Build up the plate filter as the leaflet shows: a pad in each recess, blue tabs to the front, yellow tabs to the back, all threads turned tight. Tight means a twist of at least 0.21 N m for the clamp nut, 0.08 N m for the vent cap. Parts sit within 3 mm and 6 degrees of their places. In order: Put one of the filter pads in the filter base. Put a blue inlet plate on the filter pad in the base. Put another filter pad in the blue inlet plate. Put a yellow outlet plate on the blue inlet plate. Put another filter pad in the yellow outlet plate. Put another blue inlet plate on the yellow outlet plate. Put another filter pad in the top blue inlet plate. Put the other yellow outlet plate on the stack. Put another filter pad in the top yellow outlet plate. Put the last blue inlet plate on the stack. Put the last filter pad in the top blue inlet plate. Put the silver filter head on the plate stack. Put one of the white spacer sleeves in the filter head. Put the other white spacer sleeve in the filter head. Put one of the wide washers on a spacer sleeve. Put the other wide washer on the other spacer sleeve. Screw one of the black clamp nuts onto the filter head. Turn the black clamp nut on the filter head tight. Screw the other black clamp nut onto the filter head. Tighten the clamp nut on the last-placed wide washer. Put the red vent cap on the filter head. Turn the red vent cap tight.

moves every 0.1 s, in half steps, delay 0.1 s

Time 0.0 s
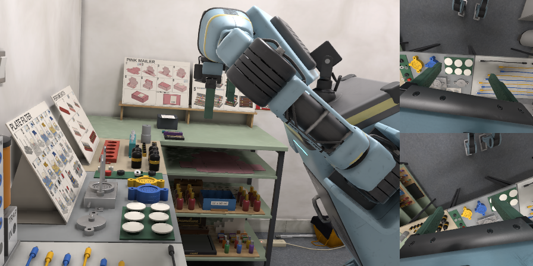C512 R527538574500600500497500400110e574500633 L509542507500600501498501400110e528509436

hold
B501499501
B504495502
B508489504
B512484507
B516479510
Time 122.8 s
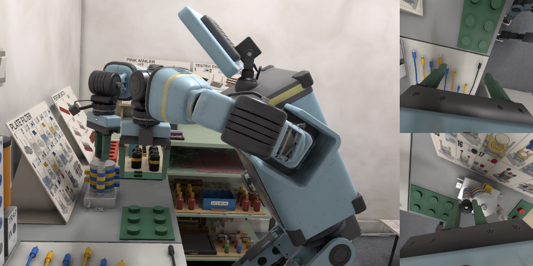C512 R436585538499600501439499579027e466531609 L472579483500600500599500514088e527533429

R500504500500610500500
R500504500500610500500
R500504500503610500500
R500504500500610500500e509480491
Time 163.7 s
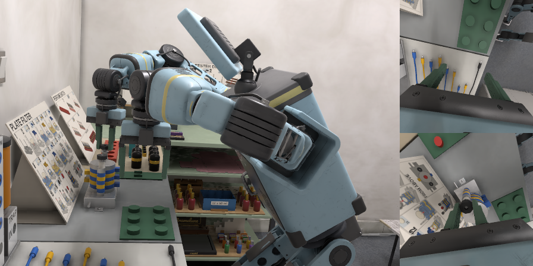C512 R432585564499600501599501486035e472515628 L472579483500600500599500514088e527534429

R500500500500500500500
R502498499500476500500
R500498500500436500500e495508506
R500500500500406500500
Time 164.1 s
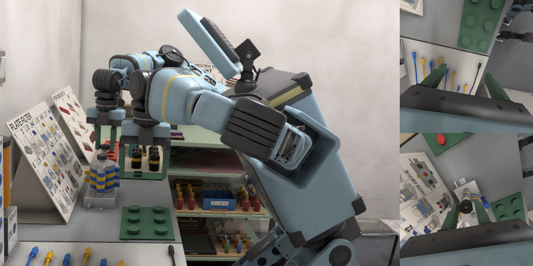C512 R432585564499600501600501499036e472515628 L472579482500600500599500514088e527534429

R500500500500396500500
R500500500500394500500
R500500500500394500500
R500500500500394500500
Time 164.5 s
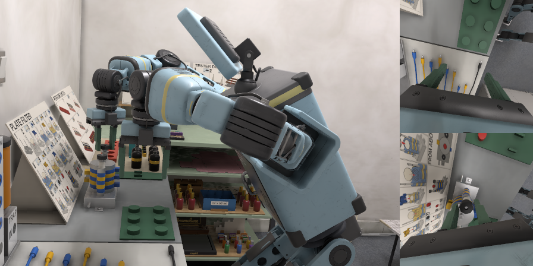C512 R432585564499600501573500569036e469519630 L472579483500600500599500514088e527534429

R500500500500396500500e494514505
R500502500502394499500
R500500500502394499500
R500500500499392498500
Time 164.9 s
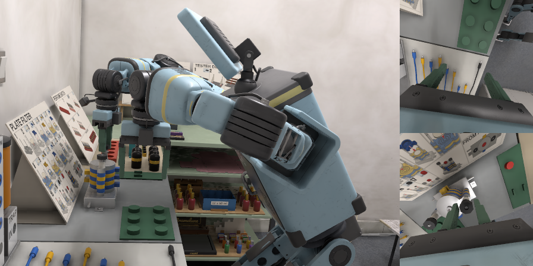C512 R432585564499600501513499599036e468523631 L472579483500600500599500514088e527534429

R500500500499392498500
R498500501500394500500
R499500498500394500500e496512501
R500502500500396500500
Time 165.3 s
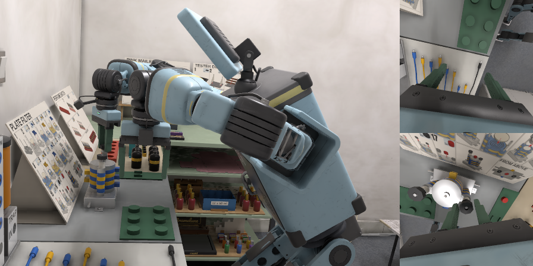C512 R432585564500600501431499573036e466528633 L472579482500600500599500514088e527534429

R500500500500394500500
R500500500500394500500
R500500500500394500500
R500500500500394500500e498510504
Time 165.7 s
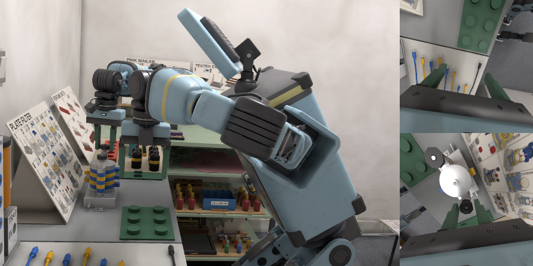C512 R432585564499600501400499503036e465532633 L472579483500600500599500514088e527534429

R500500500502394499500
R500500500502392499500
R500500500499394498500
R500500500499394498500
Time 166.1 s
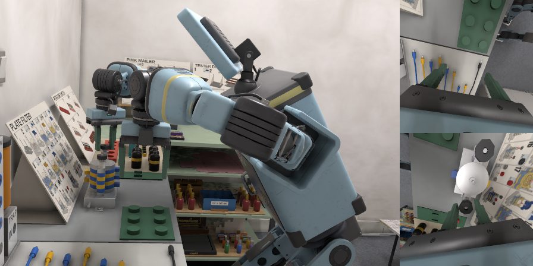C512 R432585564499600501421500439036e464534633 L472579482500600500599500514088e527534429

R500500500500394500500e498506501
R500500500500394500500
R500500500500394500500
R500502500500394500500
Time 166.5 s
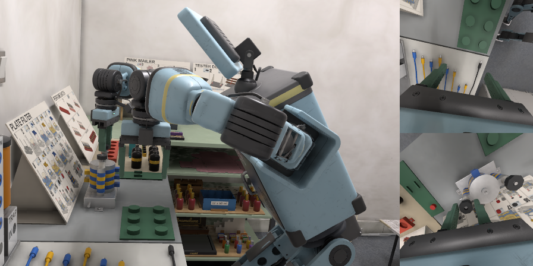C512 R432585564500600501497501400036e463536634 L472579482500600500599500514088e527534429

R500500500500394500500
R500500500502418499500
R500500500500458500500
hold
